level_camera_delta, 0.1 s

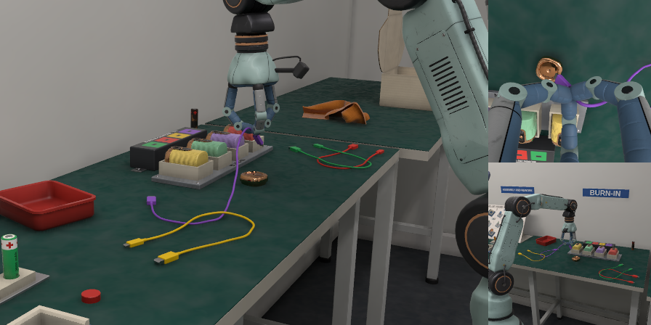R 28 272 1236, 7 100 -2, -74 4 -67, 0, tips 0 -5 132, 8 4 134, -8 4 133. Base. Camera 381, 1 26 97, 100 -3 0

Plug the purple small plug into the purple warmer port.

R501498519494517507524t500519482i472485469m527485470 B500500500
